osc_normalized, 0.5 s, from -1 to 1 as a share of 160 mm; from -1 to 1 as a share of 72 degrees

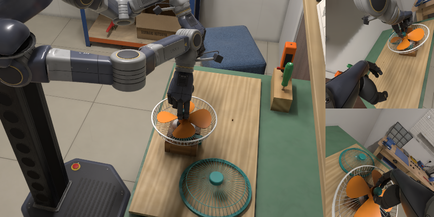R 512 -16 171, 0 -1 -100, 2 -100 1, 25, tips 15 27 125, 24 66 125, 6 68 125, -10 42 56, -22 42 51. L 481 259 217, 0 0 -100, -81 58 0, 48, tips 15 -15 124, 23 -78 126, 6 -78 126, -10 -40 66, -21 -40 59. Base. Camera 642 -917 1052, -16 70 -69, 98 22 0

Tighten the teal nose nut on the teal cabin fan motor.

[0.005, 0.000, 0.001, -0.002, 0.002, 0.224, 0.41, 0.000, -0.008, -0.006, 0.000, 0.006, 0.000, 0.000, 0.007, 0.000, 0.001, -0.011, 0.039, -0.002, -0.004, 0.026, 0.000, 0.000, 0.000, 0.000, 0.000, 0.000, -0.01, 0.000, 0.000, 0.000, 0.000, 0.000, 0.000, 0.000, 0.000, 0.000, 0.000, 0.000, 0.000, 0.000, 0.000, 0.000, 0.000, 0.000, 0.000]
